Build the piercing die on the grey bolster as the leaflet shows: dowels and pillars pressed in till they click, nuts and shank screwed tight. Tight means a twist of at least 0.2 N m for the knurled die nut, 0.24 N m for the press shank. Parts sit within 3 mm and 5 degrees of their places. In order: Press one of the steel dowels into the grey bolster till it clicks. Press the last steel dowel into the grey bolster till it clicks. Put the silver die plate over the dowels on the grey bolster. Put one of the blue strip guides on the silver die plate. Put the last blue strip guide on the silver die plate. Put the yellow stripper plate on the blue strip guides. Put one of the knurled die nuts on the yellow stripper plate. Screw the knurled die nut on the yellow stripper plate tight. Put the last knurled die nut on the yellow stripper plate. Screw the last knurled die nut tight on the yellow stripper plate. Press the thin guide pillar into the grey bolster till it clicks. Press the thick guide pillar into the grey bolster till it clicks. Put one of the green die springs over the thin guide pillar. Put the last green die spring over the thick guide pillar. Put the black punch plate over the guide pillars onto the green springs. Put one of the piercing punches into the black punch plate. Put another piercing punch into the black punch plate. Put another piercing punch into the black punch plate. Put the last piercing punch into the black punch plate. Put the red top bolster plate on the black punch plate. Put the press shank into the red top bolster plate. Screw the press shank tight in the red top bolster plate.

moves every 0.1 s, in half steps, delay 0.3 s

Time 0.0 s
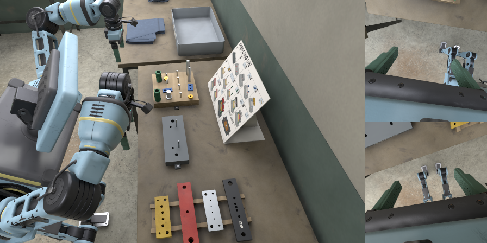C548 R451669387500600501502501400110e433637316 L425668505500600500502500400110e349629508

hold
B502502501
B508508504
B515516507
B522523510
B527528513
B530532515
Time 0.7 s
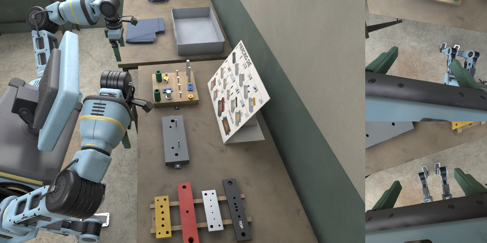C548 R452668389500600501503501400110e435637317 L425668507501600500503500400110e350629510

B531533515
B531532514
B528529513
B523525512
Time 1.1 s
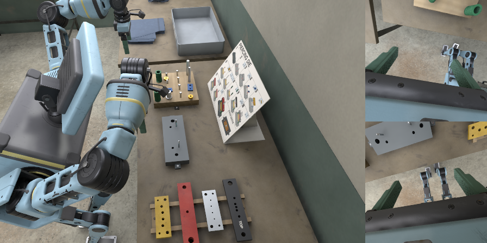C548 R464669407500600501507501400110e448637333 L432668524500600500507500400110e356629522

B517518509
B510510505
hold
hold
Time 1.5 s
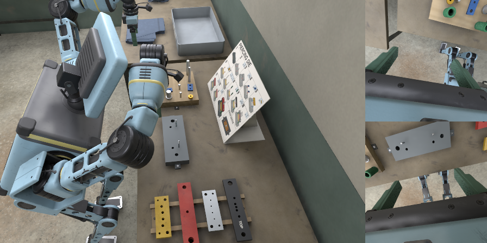C548 R474669424500600500510500401110e462637350 L438668540500600500511500401110e362629535

hold
hold
hold
hold
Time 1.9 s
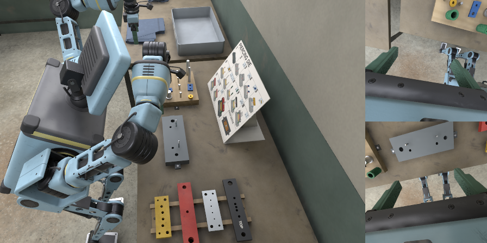C548 R475669426500600501511501401110e464637354 L438668541500600500511500401110e363629538

hold
hold
R500492500e508508504 L500494500e501504510
R498478501e516512510 L498480501e502504521
R498464501e517506514 L498464501e503496526
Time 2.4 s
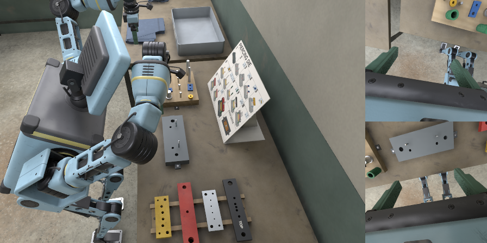C548 R475669426500600501511501401110e464637354 L438668541500600500511500401110e363629538

R498452501502500499500e513496515 L497454500e505484522
R497444500e508488519 L499444498e507474515
R499450498e504482515 L500450500e506470510
R500456500e500476513 L502456499e504470507
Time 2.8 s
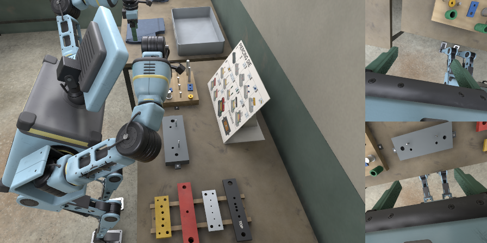C548 R475663426500600501511501401110e467638355 L438662541500600500511500401110e364629541

R501462502e496470508 L500462500e502472509
R500462500e495464504 L500462500e501470507
R500460500e493460501 L500460500e502468506
R500462500e493460501 L503462500e504468507
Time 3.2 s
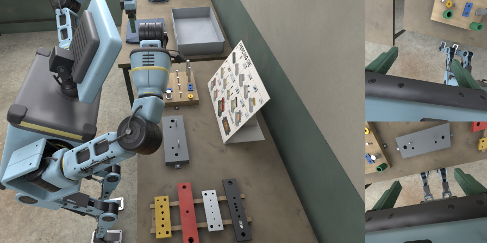C548 R475652426500600501511501401110e468635358 L438652541500600500511500401110e365623544

R503470500e496464498 L503470500e503472510
R503484500e499474498 L503482500e502480512
R503498500498500501500 Le502496509
L501502502
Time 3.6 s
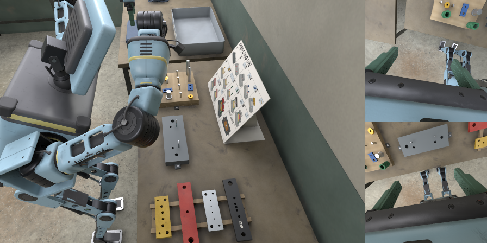C548 R475644426501600501511501401110e467626359 L438643541501600500511500401110e366616545

hold
hold
L499498498
hold
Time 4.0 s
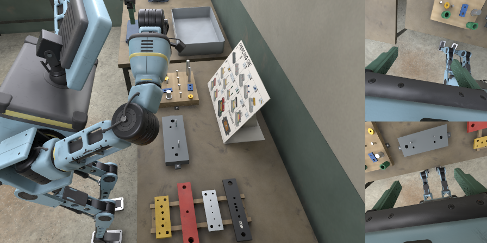C548 R475643426500600500511500401110e467624359 L439642542500600500511500401110e366614547

L498502504500498500500
L496508511497496500500
L493514516496492498500
L491522523496488498500
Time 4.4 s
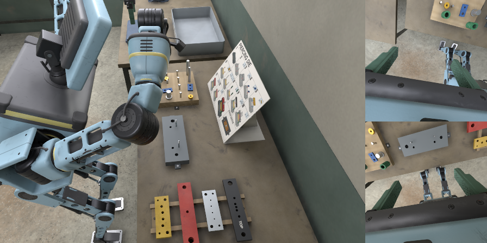C548 R475643426500600500511500401110e466623359 L438642541500600500511500401110e366614547

L489530530496484498500e486530514
L490538535493482498500e482536515
L490544535492482496500e486546520
L493554532492482499500e490554522
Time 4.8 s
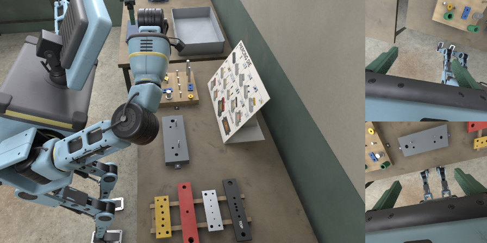C548 R475643426500600500511500401110e466623359 L437646546501600498518497402110e365618549

L499562530490480501500e495558522
R500500500 L505568525490480501500e501564523
L511572517490484501500e509570524
L519576507490486503500e518570521
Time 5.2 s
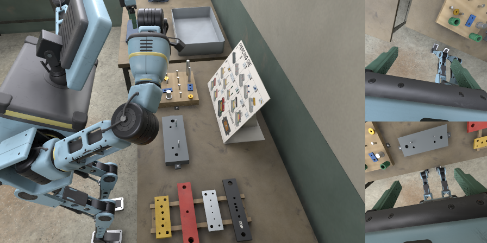C548 R475643426500600500511500401110e466623359 L435657553503600491531491406110e362628553

L527576498493488504500e528566518
L538574489494490505500e537564516
L546568480495494504500e548558514
L551562470498496504500e552552509
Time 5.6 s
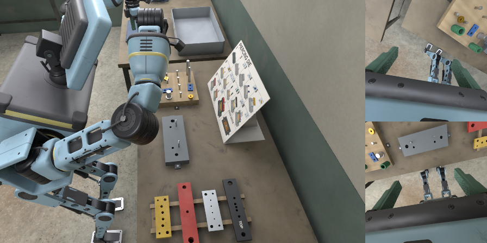C548 R475643426500600500511500401110e466623359 L439672556504599484543484411110e363643558

L554556465501498504500e556548505
Re498498501 L556546461505500503500e561536501
L556536458507502502500e560524499
L558528454510504502500e567518496
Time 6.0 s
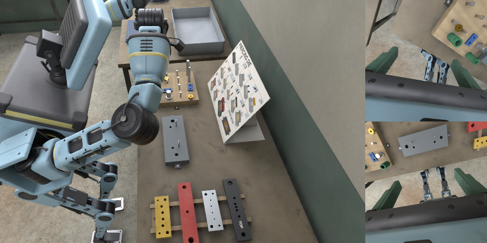C548 R475643426500600500511500401110e466623359 L449687550501598482547483414110e373655561

L555520456511504501500e567510493
L547514463511504501500e552502493
L540508466513504500500e548500491
L535504470512504498500e540494492
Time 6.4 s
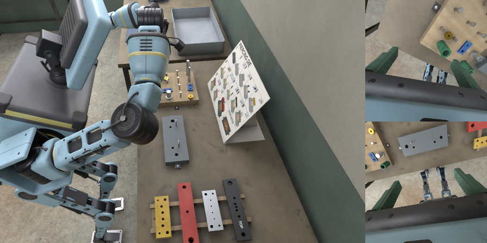C548 R475642426500600500511500401110e466623358 L460694541499599487546489412110e386662560

L529504475510502499500e535496492
L523500481507502499500e526492494
L517498486506502498500
L509500492
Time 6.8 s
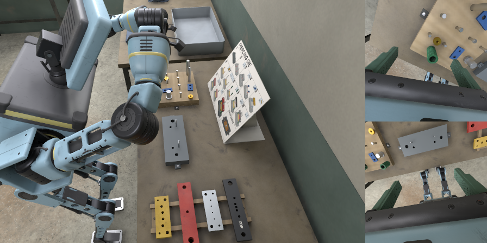C548 R475643426500600500511500401110e466623358 L469696534499600496543497410110e397661559

hold
L502500499500500500500
L500500500
hold
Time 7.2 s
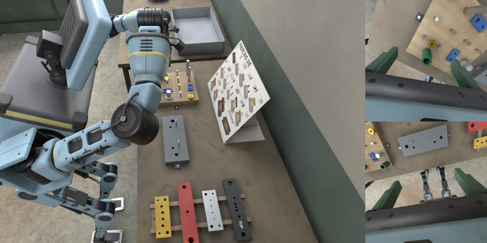C548 R475643426500600500511500401110e466623359 L472695532500600500543500410110e401660557

L498500501500500500460
L501518504500480500460
L505544512502450499460
L507558515503428500460
L507560515502418499460
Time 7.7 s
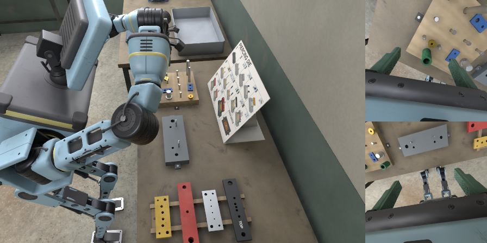C548 R475643426500600500511500401110e466623359 L472696532500600500544500410093e402660557

L505556509502430499467
L501552507500450500500
L500534503500472500500
L501514502
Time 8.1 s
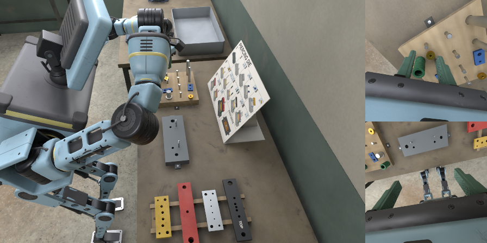C548 R475643426500600500511500401110e466623359 L473708535501600501583500445035e400663558

L500502500
hold
hold
hold
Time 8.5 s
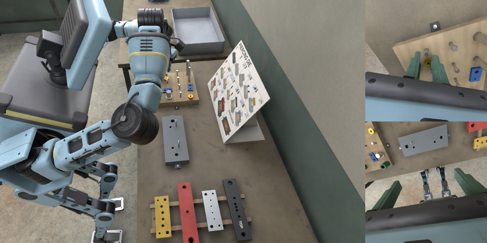C548 R475643426500600500511500401110e466623359 L474714535500600501592500460024e400665558

L502518499
L502536499499500498500
L502542499
L501536502e496500501
L500522500
